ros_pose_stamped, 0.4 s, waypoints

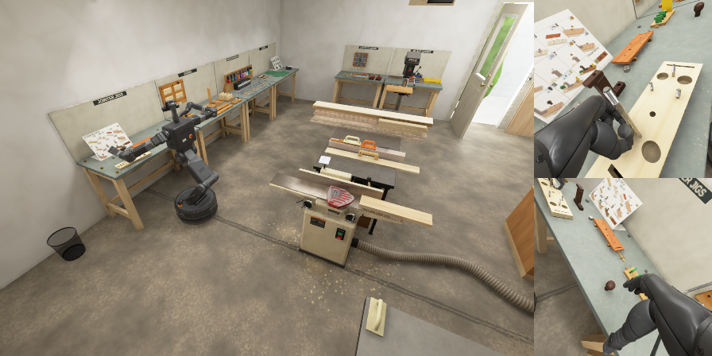R 338 -430 1067, 0 0 -100, 88 48 0, 96, tips 15 -12 123, 21 106 124, 4 106 125, -13 107 122, -28 104 102. L 504 353 892, -15 -20 -97, -79 62 0, 13, tips 15 -29 124, 15 -67 125, 6 -45 62, -11 -43 56, -22 -42 51. Base. Camera -1887 1659 2289, 37 -71 -59, -89 -45 -1
right_pose: {position: {x: 0.3382, y: -0.4295, z: 1.0670}, orientation: {x: -0.512, y: -0.859, z: 0.000, w: 0.001}}
right_gripper: {position: 0.0960}
right_thumb: {thumb_x: 0.0149, thumb_y: -0.0120, thumb_z: 0.1231}
right_index: {index_x: 0.0211, index_y: 0.1057, index_z: 0.1242}
right_middle: {middle_x: 0.0039, middle_y: 0.1063, middle_z: 0.1253}
right_ring: {ring_x: -0.0125, ring_y: 0.1067, ring_z: 0.1216}
right_little: {little_x: -0.0282, little_y: 0.1044, little_z: 0.1022}
left_pose: {position: {x: 0.5038, y: 0.3534, z: 0.8919}, orientation: {x: 0.435, y: -0.892, z: 0.056, w: 0.114}}
left_gripper: {position: 0.0127}
left_thumb: {thumb_x: 0.0153, thumb_y: -0.0285, thumb_z: 0.1241}
left_index: {index_x: 0.0151, index_y: -0.0671, index_z: 0.1250}
left_middle: {middle_x: 0.0063, middle_y: -0.0454, middle_z: 0.0625}
left_ring: {ring_x: -0.0105, ring_y: -0.0432, ring_z: 0.0557}
left_little: {little_x: -0.0220, little_y: -0.0415, little_z: 0.0507}
base: {forward: 0.0000, left: 0.0000, turn_left: 0.000}

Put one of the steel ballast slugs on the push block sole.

right_pose: {position: {x: 0.3383, y: -0.4296, z: 1.0669}, orientation: {x: -0.512, y: -0.859, z: -0.001, w: 0.001}}
left_pose: {position: {x: 0.5041, y: 0.3533, z: 0.8920}, orientation: {x: 0.435, y: -0.892, z: 0.057, w: 0.114}}
left_gripper: {position: 0.0144}
left_thumb: {thumb_x: 0.0154, thumb_y: -0.0270, thumb_z: 0.1243}
left_index: {index_x: 0.0154, index_y: -0.0691, index_z: 0.1252}
left_middle: {middle_x: 0.0063, middle_y: -0.0446, middle_z: 0.0631}
left_ring: {ring_x: -0.0107, ring_y: -0.0436, ring_z: 0.0555}
left_little: {little_x: -0.0216, little_y: -0.0415, little_z: 0.0507}
